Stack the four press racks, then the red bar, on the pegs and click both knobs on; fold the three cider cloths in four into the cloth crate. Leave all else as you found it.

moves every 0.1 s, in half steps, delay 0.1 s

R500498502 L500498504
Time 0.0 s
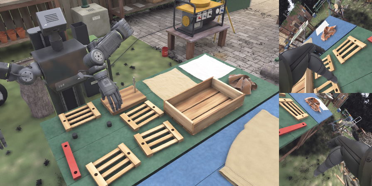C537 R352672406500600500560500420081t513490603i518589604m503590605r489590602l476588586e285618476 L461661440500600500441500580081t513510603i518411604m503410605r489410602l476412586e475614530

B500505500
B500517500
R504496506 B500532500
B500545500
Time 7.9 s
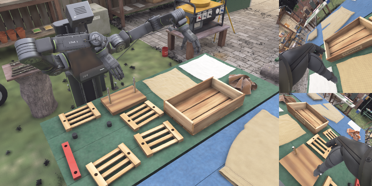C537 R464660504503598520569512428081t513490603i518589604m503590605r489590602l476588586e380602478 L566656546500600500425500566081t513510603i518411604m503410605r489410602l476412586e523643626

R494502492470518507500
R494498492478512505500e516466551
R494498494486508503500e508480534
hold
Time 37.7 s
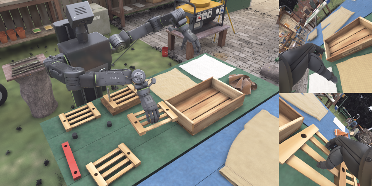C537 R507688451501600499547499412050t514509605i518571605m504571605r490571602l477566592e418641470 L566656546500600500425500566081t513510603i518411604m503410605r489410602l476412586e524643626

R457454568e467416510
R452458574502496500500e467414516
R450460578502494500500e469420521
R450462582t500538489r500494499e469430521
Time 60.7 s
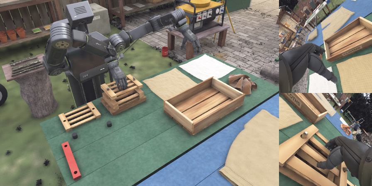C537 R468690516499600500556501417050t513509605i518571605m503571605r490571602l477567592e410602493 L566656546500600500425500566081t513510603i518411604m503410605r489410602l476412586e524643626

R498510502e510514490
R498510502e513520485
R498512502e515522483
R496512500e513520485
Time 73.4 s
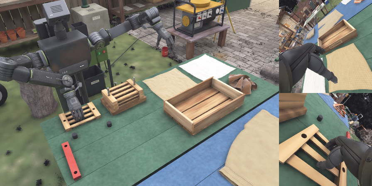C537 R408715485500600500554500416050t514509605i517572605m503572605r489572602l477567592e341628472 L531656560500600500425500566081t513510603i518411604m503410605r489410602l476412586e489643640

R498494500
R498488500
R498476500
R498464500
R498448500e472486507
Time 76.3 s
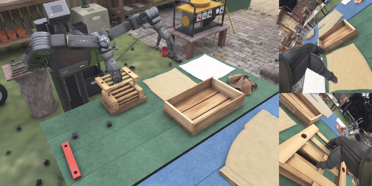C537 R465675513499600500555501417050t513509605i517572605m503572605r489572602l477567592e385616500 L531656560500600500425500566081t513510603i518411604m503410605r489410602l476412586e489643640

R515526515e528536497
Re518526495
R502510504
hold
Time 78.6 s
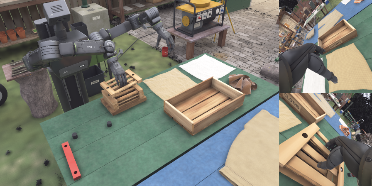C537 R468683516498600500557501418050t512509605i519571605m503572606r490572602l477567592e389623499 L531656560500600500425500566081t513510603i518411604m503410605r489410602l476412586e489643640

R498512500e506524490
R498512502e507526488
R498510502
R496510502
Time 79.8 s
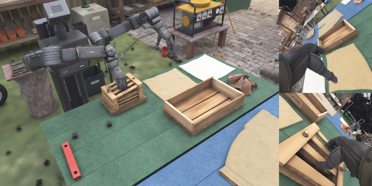C537 R468690516498600499557501418050t513509604i519572605m503572605r490570601l477567592e391629497 L531656560500600500425500566081t513510603i518411604m503410605r489410602l476412586e489643640

R498512500
R498512500e504518494
R498512500e504524492
R496510500e504526490
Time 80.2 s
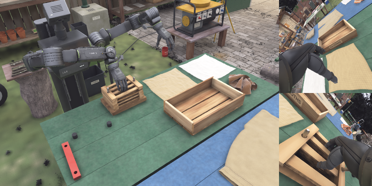C537 R468693516498600499557500418050t513509604i518571605m503572605r490571601l477567592e391631496 L531656560500600500425500566081t513510603i518411604m503410605r489410602l476412586e489643640

R496506500
Rt503537490i499479497m500489499
hold
hold
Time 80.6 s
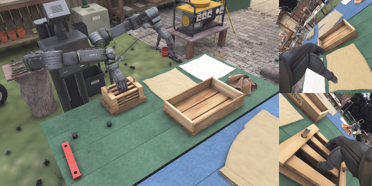C537 R468693516498600499557500418050t514509604i518571605m503571605r490571602l477567592e391633495 L531656560500600500425500566081t513510603i518411604m503410605r489410602l476412586e489643640

Rt501520497i500489499m500494499r500497500
R498500502t499500500i501500500m500499500r501500500
Rt500499500i500501500m500501500r500501500l500501500
Rt500499500i500502500m500502500r500502500l500502500
Rt500499500i500502500m500502500r500502500l500503500
Rt500498500i500502500m500503500r500503500l500503500
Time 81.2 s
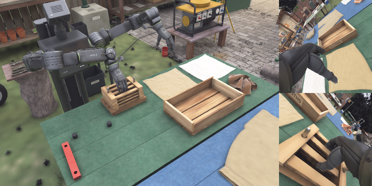C537 R468694516498600500557501418055t513506604i518574605m503574605r490573602l477569592e391633495 L531656560500600500425500566081t513510603i518411604m503410605r489410602l476412586e489643640

Rt500493500i500506500m500507500r500506500l501505500
Rt500495500i500505500m501508500r500504500l501505500
Rt499498500i500503500m501507500r500501500
Ri500498500m501505500r500498500l500503499
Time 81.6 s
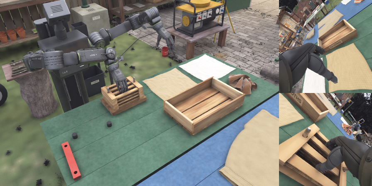C537 R468694516498600500557501418065t513502604i518579605m503579605r490578602l478575592e391633495 L531656560500600500425500566081t513510603i518411604m503410605r489410602l476412586e489643640

R498494498t500505500m500499500
R498488500t501520499i499490501m500494500
R498476500t502533495i499483500m500489499e496486504
R496464500t499495500i499500500m500497500e494474508
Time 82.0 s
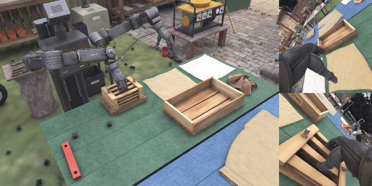C537 R468692516498600500557501418052t513511605i518575606m503575605r490576602l478576591e391632495 L531656560500600500425500566081t513510603i518411604m503410605r489410602l476412586e489643640

R496448498t499490500i500501500r500500501l499502499e490464510
R494434494500502498500t499489499i500502499m500501500e483456511
R492428492r500501500e481456511
R491426488500502498500t500499500i500501500e478456509
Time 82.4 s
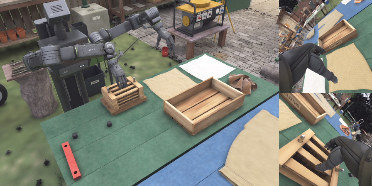C537 R467682515499600500556500417062t512501604i517576605m503576605r490576602l477575592e388625497 L531656560500600500425500566081t513510603i518411604m503410605r489410602l476412586e489643640

R491432488500502498500e480462507
R491444488e482468507
R492460492e488478505
R494478496
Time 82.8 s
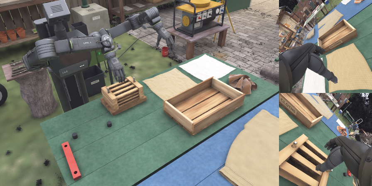C537 R466672513500600500556500417062t512502605i517577606m503576605r490577602l477575592e385619498 L531656560500600500425500566081t513510603i518411604m503410605r489410602l476412586e489643640

hold
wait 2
R496498502
R494498504 B502501500
R490498508 B505501500
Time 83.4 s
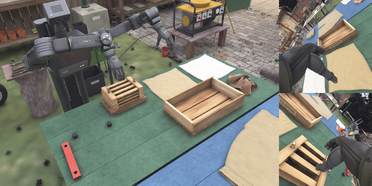C537 R466671512500600500556500417062t512502605i517577606m503576605r490577602l477575592e385618498 L531656560500600500425500566081t513510603i518411604m503410605r489410602l476412586e489643640

R486500509 B507502500
R483500511 B509502500
R477498517e490486504 B511502500
R473498521e490484508 B512503500
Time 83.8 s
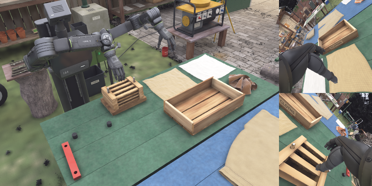C537 R467671512500600500556500417062t512502605i517577606m503576605r490577602l477575592e386617495 L534656558500600500425500566081t513510603i518411604m503410605r489410602l476412586e492643637

R471498521e488482507 B513503500
R471498525e490484506 B514503500
R469500525e490484506 B515504500
R467500524e490484506 B515504500
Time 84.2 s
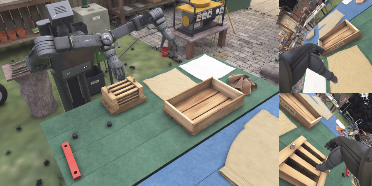C537 R467671512500600500556500417062t512502605i517577606m503576605r490577602l477575592e389614492 L538656554500600500425500566081t513510603i518411604m503410605r489410602l476412586e496643633

R469498527e490484506 B515504500
R469498527e490486506 B515503500
R469498525e490486506 B514503499
R471498521e492488506 B513503500
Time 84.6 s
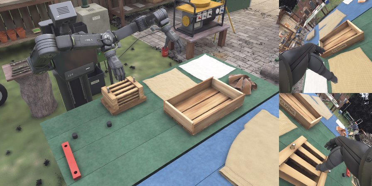C537 R467671512500600500556500417062t512502605i517577606m503576605r490577602l477575592e392611489 L543656550500600500425500566081t513510603i518411604m503410605r489410602l476412586e501643629

R475498519e494488506 B511503500
R479498517e496490506 B509502500
R483500515e496494506 B507502500
R486498509e498496504 B505501500
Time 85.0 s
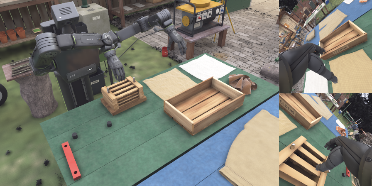C537 R466671512500600500556500417062t512502605i517577606m503576605r490577602l477575592e394609487 L547656546500600500425500567081t513510603i518411604m503410605r489410602l476412586e505643626

R490498506
hold
hold
hold
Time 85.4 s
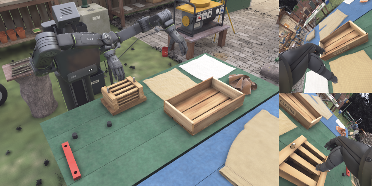C537 R466671512500600500556500417062t512502605i517577606m503576605r490577602l477575592e394608487 L547656546500600500425500567081t513510603i518411604m503410605r489410602l476412586e505643626

hold
hold
hold
hold
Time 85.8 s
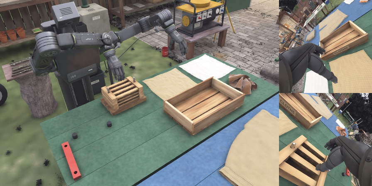C537 R466671512500600500556500417062t512502605i517577606m503576605r490577602l477575592e394608487 L548656546500600500425500567081t513510603i518411604m503410605r489410602l476412586e505643626

R491498482500494500500e484492493
R484500459500488500500e463484488
R475500431500482500500e437476479
R468500412500476498500e426488460
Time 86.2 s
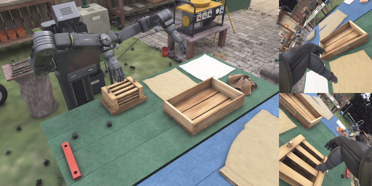C537 R464671507499600500560500420062t512502605i517577606m503576605r490577602l477575592e388606485 L548656546500600500425500567081t513510603i518411604m503410605r489410602l476412586e505643626

R463500404500474498500e419506442
R461502402500472500500e417522432
R459504402500472500500e417534434
R459506404500472500500e417546432
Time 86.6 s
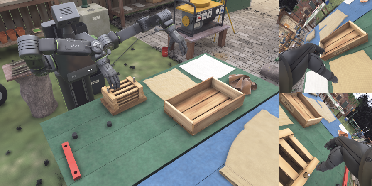C537 R458672490500600500573500431062t512502605i517577606m503576605r490577602l477575592e373608474 L548656546500600500425500567081t513510603i518411604m503410605r489410602l476412586e505643626

R456506406500468500500e415554434
R454508410500466500500
R452510410500462500500
R452514412500462500500
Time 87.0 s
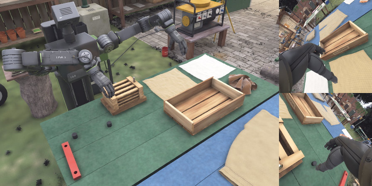C537 R451673474500600500585500447062t512502605i517577606m503576605r490577602l477575592e358618464 L548656546500600500425500567081t513510603i518411604m503410605r489410602l476412586e505643626

R452516414500460500500
R452520414498460500500
R452522416498460500500e437558479
R450524416498460500500e445552485
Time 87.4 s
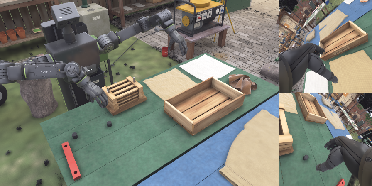C537 R443676458500600500595500469062t512502605i517577606m503576605r490577602l477575592e346629459 L548656546500600500425500567081t513510603i518411604m503410605r489410602l476412586e505643626

R450526418500460500500
R450528418500460500500
R448530419500460500500
R448532421498460498500t500501500i500499500r500499500
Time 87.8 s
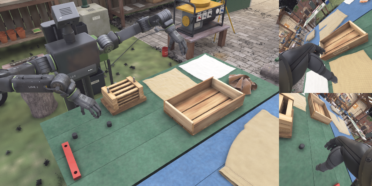C537 R435681444500600501600500492062t512502605i517577606m503576605r490577602l477575592e338638456 L547656546500600500425500567081t513510603i518411604m503410605r489410602l476412586e505643626

R448534423498460498500t501507500i500497500m500498500
R448536425498460500500t500501500i500499500r500498500l500501500
R446540425500462500500t500506500i500497500m500498500e502536492
R445544427500462500500t501516499i500491500m500494500r500497500l499500500e510530492
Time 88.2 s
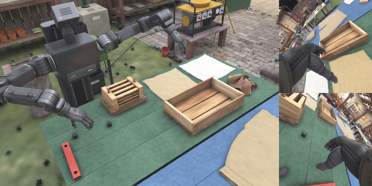C537 R426688430500600501599500516057t513505605i517575606m503574605r490575602l477575592e336646455 L547656546500600500425500567081t513510603i518411604m503410605r489410602l476412586e505643626

R445552429498462500500t500501500i501500500m500499500
R447556431498462500500t501511499i500494500m500495500r500497500l500498500
R451554438498466500500t499493500i500502500m500501500l500499500
R456550448498470500500m500499500l500499500
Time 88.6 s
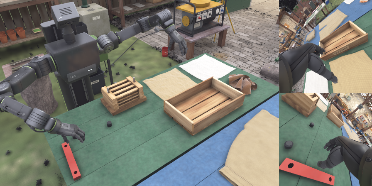C537 R417697418500600501593499537043t513514604i518569606m503570605r490572602l477574592e339652453 L547656546500600500425500567081t513510603i518411604m503410605r489410602l476412586e505643626

R464540460498476500500m500501500
R473530473498482502500t500497500
R483516483
hold
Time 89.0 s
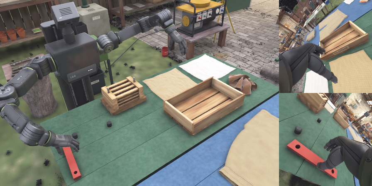C537 R412703412500600500588500548051t512508605i518571606m503571605r490572602l477573592e343656453 L547656546500600500425500567081t513510603i518411604m503410605r489410602l476412586e505643626

R496500500500498500500
hold
hold
hold
R498510500
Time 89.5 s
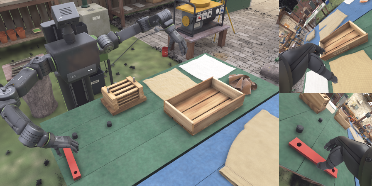C537 R412703412500600500587500549051t512508605i518571606m503571605r490572602l477573592e343656453 L547656546500600500425500567081t513510603i518411604m503410605r489410602l476412586e505643626

R498522500
R498532500
R498536500
R498536500
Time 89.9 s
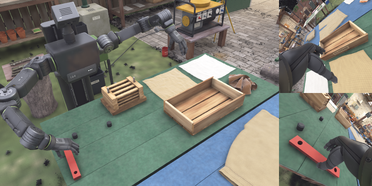C537 R412708412500600500587500549051t512508605i518571606m503571605r490572602l477573592e344658452 L547656546500600500425500567081t513510603i518411604m503410605r489410602l476412586e505643626

R498534500
R498522500
hold
hold
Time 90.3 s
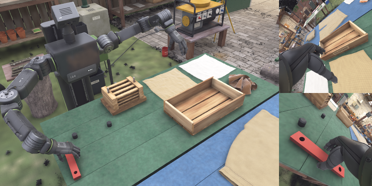C537 R412713411500600500587500549051t512508605i518571606m503571605r490572602l477573592e344660452 L547656546500600500425500567081t513510603i518411604m503410605r489410602l476412586e505643626

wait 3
R498500502
R498504502
R498508502
R500510502
R500510502e506496498
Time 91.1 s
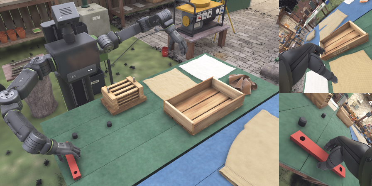C537 R412713412500600500587500549051t512508605i518571606m503571605r490572602l477573592e344661452 L547656546500600500425500567081t513510603i518411604m503410605r489410602l476412586e505643626

R500510502e506498500
R498508500
hold
hold
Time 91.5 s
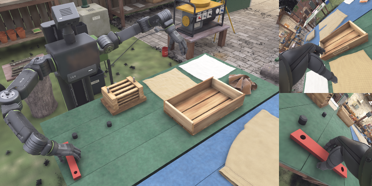C537 R412715411500600500587500549051t512508605i518571606m503571605r490572602l477573592e345661452 L547656546500600500425500567081t513510603i518411604m503410605r489410602l476412586e505643626

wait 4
R498498504
hold
hold
hold
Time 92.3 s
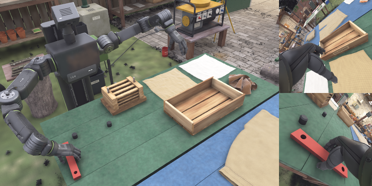C537 R412715412500600500587500549051t512508605i518571606m503571605r490572602l477573592e344661452 L547656546500600500425500567081t513510603i518411604m503410605r489410602l476412586e505643626

Rt500503500i500498500m500497500r500497500l500497500
Rt500508500i500493500m500492500r500492500l500492500
Rt500512500i500489500m500488500r500488500l500488500
Rt500511500i500489500m500488500r500488500l500489500
Rt500511500i500487500m500488500r500488500l500489500
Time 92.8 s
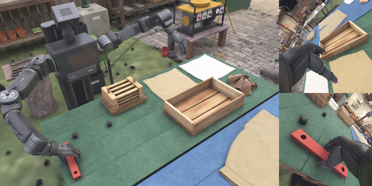C537 R412715412500600500587500549034t512516605i518563606m503562605r490563602l477564592e344661452 L547656546500600500425500567081t513510603i518411604m503410605r489410602l476412586e505643626

Rt500506500i500494500m500501500r500496500l500495500
Rt501507498i500496499m500498499r500499500l500496500
Rt502522493i500491497m500496498r500498499
Rt503534486i499483494m500490496r500496499
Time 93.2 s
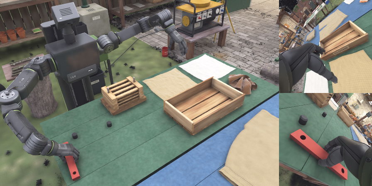C537 R412715412500600500587500549029t513518605i518559606m503559606r490559602l477556592e344661452 L547656546500600500425500567081t513510603i518411604m503410605r489410602l476412586e505643626

R500500502t503536484i499481493m500490496r500495499
Rt503536484i499478492m501487496l500498500
Rt503535485
Rr501495498l500498500
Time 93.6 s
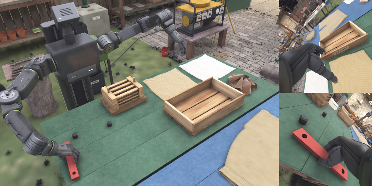C537 R412715412500600500587500549026t514520604i517559606m503559605r489558602l477554592e344661452 L547656546500600500425500567081t513510603i518411604m503410605r489410602l476412586e505643626

hold
hold
hold
hold
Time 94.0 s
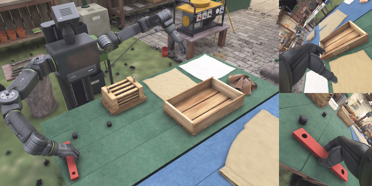C537 R412715412500600500587500549026t514520605i517559606m504558606r490557602l477553592e344661452 L547656546500600500425500567081t513510603i518411604m503410605r489410602l476412586e505643626

hold
R498494502t501535484r500497499
R498488502
R498476502
R498464502500502500500
R500450504500504500500
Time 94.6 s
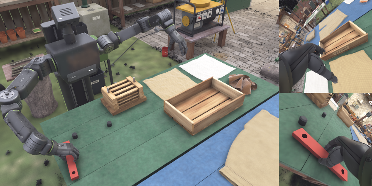C537 R412713412500600500587500549026t514520604i517559606m504558606r490558602l477553592e344660452 L547656546500600500425500567081t513510603i518411604m503410605r489410602l476412586e505643626

R502438508500508500500
R507422518500512500500
R513410531500516500500e474458507
R518410539500518500500t500535484e474454509
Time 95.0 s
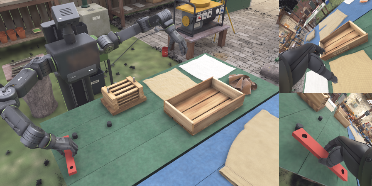C537 R413702414500600500590500544026t514520604i517559606m504558606r490558602l477553592e340654453 L547656546500600500425500567081t513510603i518411604m503410605r489410602l476412586e505643626

R520418545500520500500
R526434549500524500500
R529444553500528498500
R537452560500532498500
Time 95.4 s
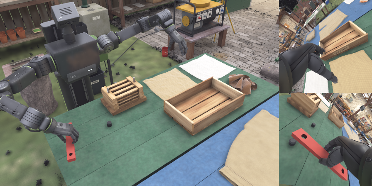C537 R417689421499600500595501532026t513520604i517559606m504558606r490558602l477553592e335648455 L547656546500600500425500567081t513510603i518411604m503410605r489410602l476412586e505643626

R541456566500532498500
R545458572502534500500
R548462576502534500500e506462506
R552464579502534498500e512458507
